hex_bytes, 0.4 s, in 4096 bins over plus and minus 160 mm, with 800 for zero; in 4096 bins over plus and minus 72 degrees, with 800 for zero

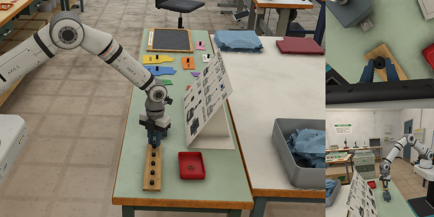R -7 838 1176, 0 100 0, 86 0 -50, 23. Base. Camera 877, 2 50 86, 100 -3 0

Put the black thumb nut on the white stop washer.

8097FC709800800800FF3800800800
